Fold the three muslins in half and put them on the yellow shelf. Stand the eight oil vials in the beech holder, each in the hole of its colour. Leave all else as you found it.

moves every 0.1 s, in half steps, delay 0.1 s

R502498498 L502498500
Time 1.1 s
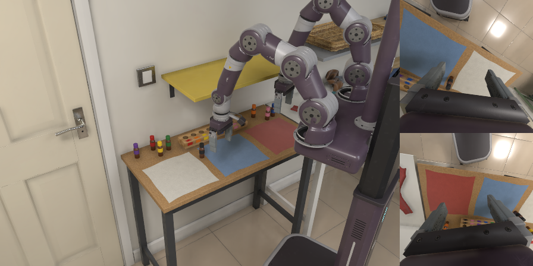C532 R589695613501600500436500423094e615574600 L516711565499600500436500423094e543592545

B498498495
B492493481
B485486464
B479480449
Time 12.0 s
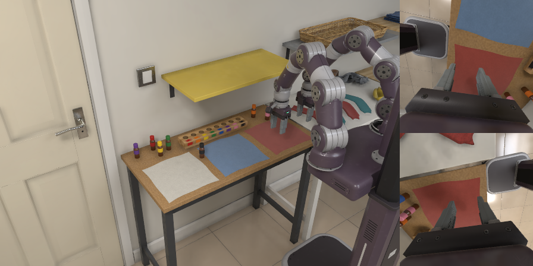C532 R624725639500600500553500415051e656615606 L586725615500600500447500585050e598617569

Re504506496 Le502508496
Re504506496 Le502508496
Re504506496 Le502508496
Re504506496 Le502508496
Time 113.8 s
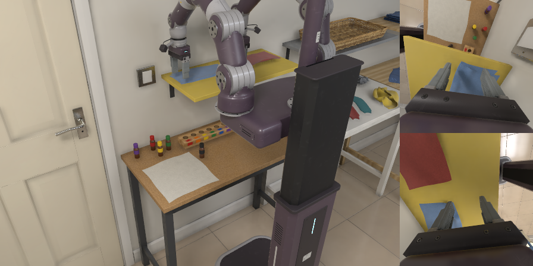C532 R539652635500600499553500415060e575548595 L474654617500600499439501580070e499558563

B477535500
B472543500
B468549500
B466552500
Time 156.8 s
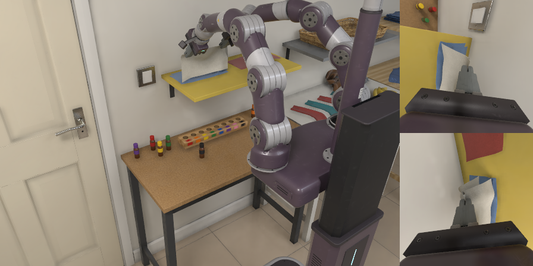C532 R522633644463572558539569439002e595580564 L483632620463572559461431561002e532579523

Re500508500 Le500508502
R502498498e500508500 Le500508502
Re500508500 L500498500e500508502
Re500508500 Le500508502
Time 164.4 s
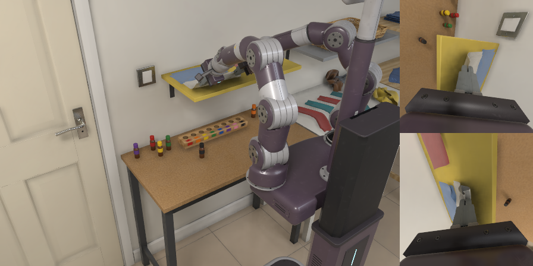C532 R537656620462570560538571441002e612592547 L498655597462570560463429559002e542590501

R513512483 L511512483e504496492
R513514483 L511512483e505496490
R511512485500500502500 L511514485502500500500e505498490
R509510486 L509510486e504498492
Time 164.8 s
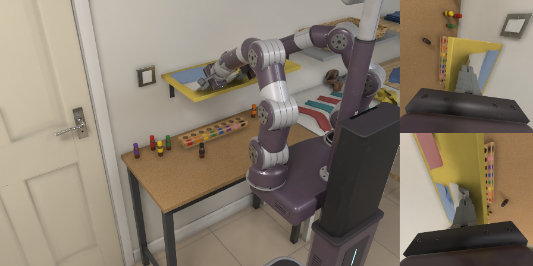C532 R539659617461570560537572441002e614593545 L500658594462570561463428559002e543589499

R509508488 L509508488e502498494
R507508490 L507506490e502498494
R504504492 L504504492e502498496
L502502494500500502500e500498498
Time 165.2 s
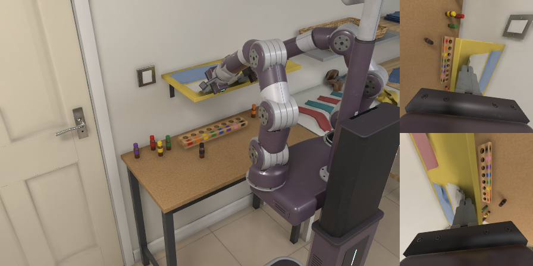C532 R540661615461570560537572441002e616593544 L501660592462570561463428559002e544588498

R502500498
hold
L502498500
R502498498
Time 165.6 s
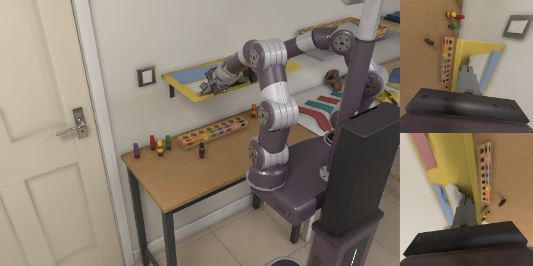C532 R540661615461570560537572441002e616593544 L502660591461569561463428559002e544588498

hold
R502498498502500500515 L500498498500500500515
hold
hold
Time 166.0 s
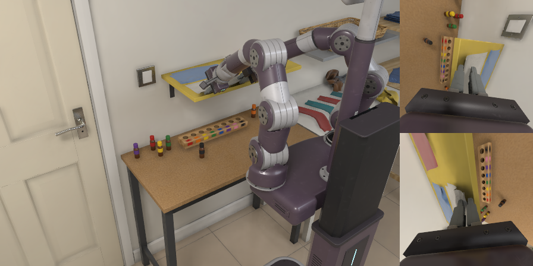C532 R540661615461569561537572442016e616593544 L501659592461569561463428558016e544588498

hold
hold
R504504494 L504506492
R507504490 L507506488
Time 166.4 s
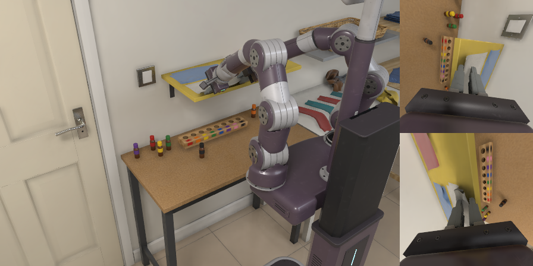C532 R540661615461569561537573442016e616594544 L501659592461569561463427558016e544588498

R511504485 L513506483
R515502477496502498500 L517504475496500498500
R520502471 L520504471494500496500e505486488
R517496473496500498500e504488496 L519498473e505482488
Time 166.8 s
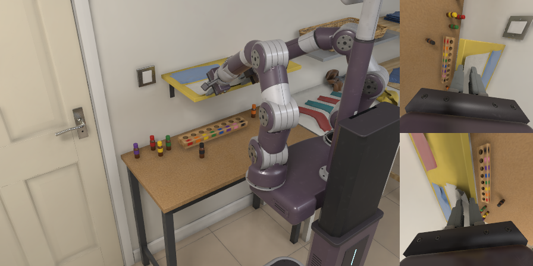C532 R543661611462570561537572441017e618592542 L504660588462570560462429559017e545587495

R513496479494500496500e510488493 L517496479494500496500
R513496481494500496505e512488493 L513496483494500496505
R513492481492500496500e510482495 L511490483492500496500e502496492
R513488481492500496503 L513486481492500496506
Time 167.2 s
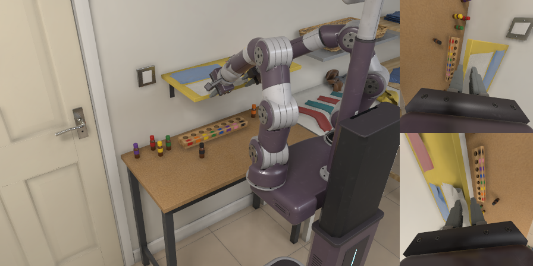C532 R546660607464573558539568438022e621589540 L507658584463573557460432562022e546585492

R511484481492500496500 L513484481492500496500
R511482483490500493500 L513484483490500493500
R507486488 L511486489492500494500
R502492494496500498500 L506492494
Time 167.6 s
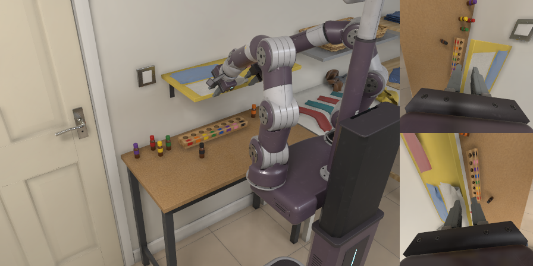C532 R548657603466577554542563435025e623587539 L509655580466578553458437565025e547583489

R502496496496500498500 L502496498498500498500
R502498498498500500504 L500498498498500500504
R500498500500500500500
hold
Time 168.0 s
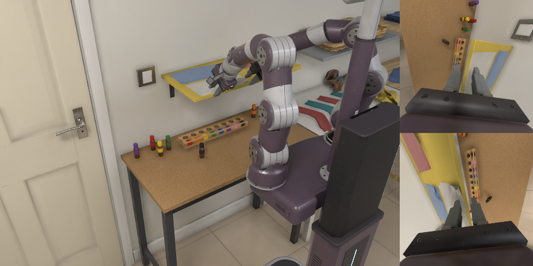C532 R548656603467578552542562434029e623586539 L509655580467579552458438566029e547583489

R500500498500500500497 L502498500
hold
hold
L500500498500500500503
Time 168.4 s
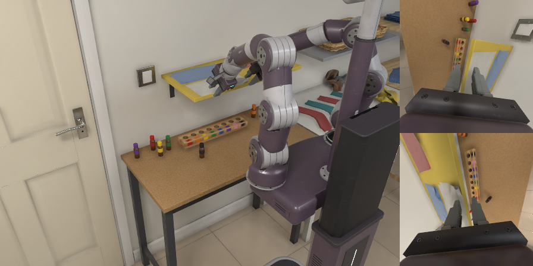C532 R548656603467578552542562434026e623586539 L509655580467579552458438566029e547583489

R502502500 L500502498
R502508500e500510500 L500508500500500500494e500510500
R500518498e500520500 L502518500e500520500
R500526498e500530500 L502526498e500530498
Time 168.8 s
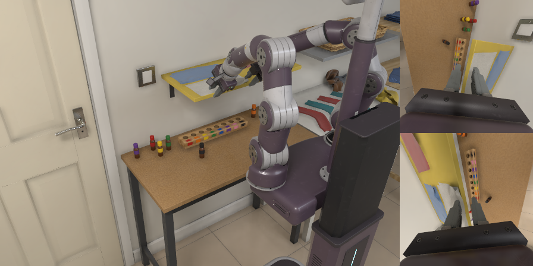C532 R548659603467578552542562434026e622588539 L509657580467579552458438566026e547586489

R500532500e500536500 L500532498e500536498
R502540500e500542500 L500540500e500540500
R502546498e498542500 L502546500e500542502
R500550498e498542502 L502550500e500542502
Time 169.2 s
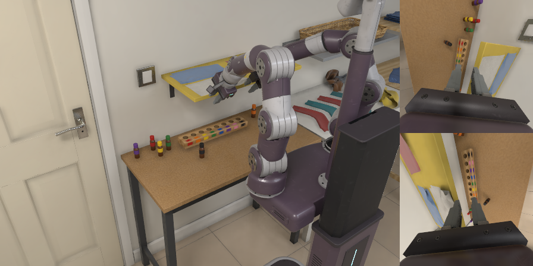C532 R548667603467578552542562434026e622597539 L509666580467579552458438566026e547594489

R500548500e498544502 L500548498e500542502
R502544500e500542500 L500544498e500542500
R502540498e500542500 L500540498e500542500
R500540498e500542500 L502540500e500542500
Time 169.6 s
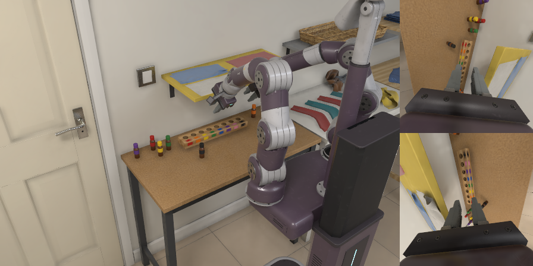C532 R548678603467578552542562434026e622606539 L509676580467579552458438566026e547603489

R500536500e500542500 L502538500e500542500
R500540500e500542500 L500540500e500542500
R502542498e500542500 L500542498e500542500
R502542498e500542500 L500542498e500542498
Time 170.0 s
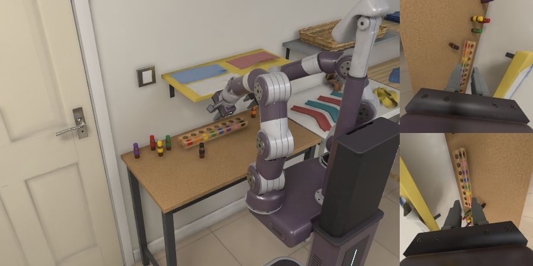C532 R548687603467579552542562434026e622615539 L509685580467579552458438566026e547612489

R500540500e500542500 L502540498e500542500
R500540500e500542500 L502540498e500542500
R500536500e502540500 L500538500e500542500
R502540498e500542500 L500540500e500542500
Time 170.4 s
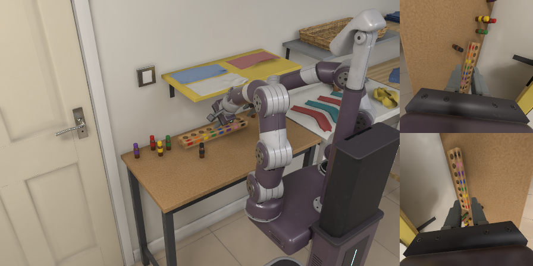C532 R548696603467578552542562434026e622624539 L509694580467579552458438566026e547621489

R502544498e500544500 L500544498e500542500
R500542498e500542500 L502542498e500542500
R500538500e500540500 L502536500e500542498
R500538500e500540500 L500536500e500542500
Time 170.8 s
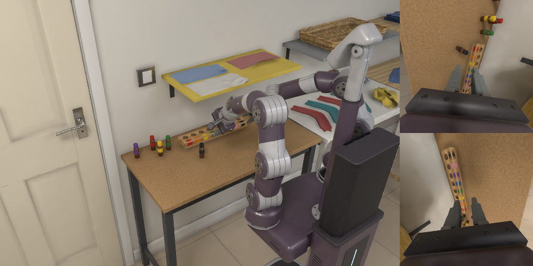C532 R548705603467578552542562434026e622633539 L509703580467579552458438566026e547631489

R502542500e500544500 L500542500e500542500
R502540498e500542500 L500542500e500542500
R500540498e500542500 L502540498e500542500
R500542500e500542500 L500540498e500542500
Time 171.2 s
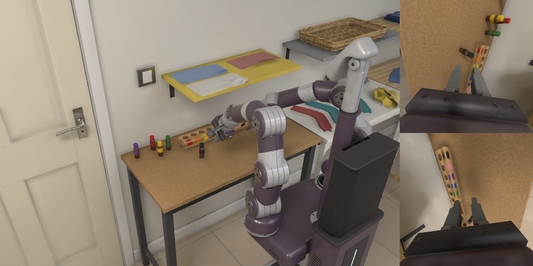C532 R548714603467578552542562434026e622643539 L509712580467579552458438566026e547640489

R500542500e500542500 L500542500e500542500
R500540500e500542500 L500542500e500542500
R500538498e500542500 L502540500e500540500
R502538498e502542500 L502538498e500540498
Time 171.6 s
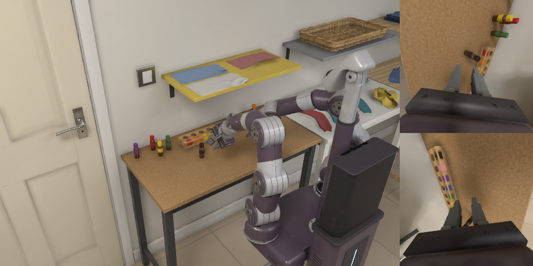C532 R548723603467579552542562434026e622652539 L509722580467579552458438566026e547649489

R502538500e500540500 L500538498e500540498
R500536500e500540500 L500536498e500540498
R500530500e502540498 L500530500e500540496
R500522498e504532498 L502522500e500532496
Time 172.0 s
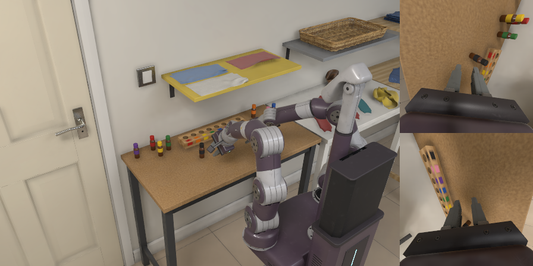C532 R548731603467578552542562434026e622661539 L509730580467579552458438566026e547658489

R500514498e502518500 L502512500e500520498
Re500506500 L500504500
R502502500
hold
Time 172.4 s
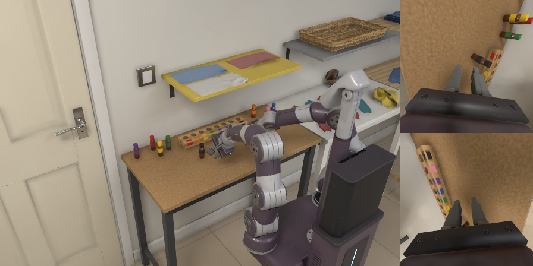C532 R548733603467578552542562434026e623663539 L509731580467579552458438566026e547660489

hold
hold
R498500498 L500500500502500498500
R498500498498502502500 L498498500502498498500
R496498498498504504500 L494498502502496498500
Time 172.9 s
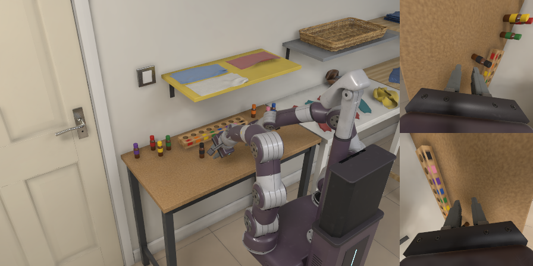C532 R548733603467579552542562434026e622663539 L509731580467579552457438566026e547660489

R492498498498504504504e496494502 L490498501504494496504
R488498495496504506500e492490504 L486498503506492494500e498496504
R486498495493506510500 L482498503506490492500
R486498495493510510500 L480498505509486490500
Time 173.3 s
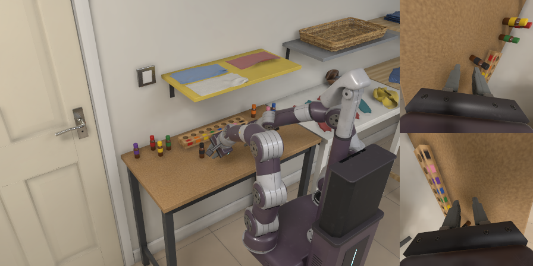C532 R546733602465579551537562430030e621662540 L507731581467578553452438561030e546660490

R482496493491512512500 L476496505511484489500
R478496491491512514500e490494505 L472496505511484489500e498502504
R476496491489512515500 L468496506511482487500
R474496491489514515500 L466496508513480485500
